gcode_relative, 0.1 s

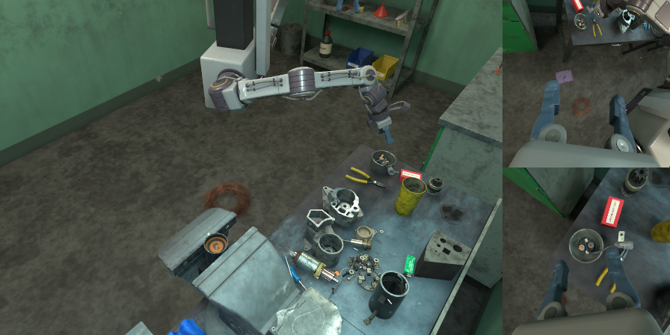R 586 -84 148, 42 10 -90, 43 -90 10, 54. L 364 231 452, 21 -51 -84, -73 -65 21, 72. Base. Camera 446 -1150 919, -23 68 -69, 95 31 -1

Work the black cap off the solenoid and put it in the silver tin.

T1 G91 G1 X-0.4 Y0.0 Z1.3 A0.0 B0.0 C0.0 S71.9
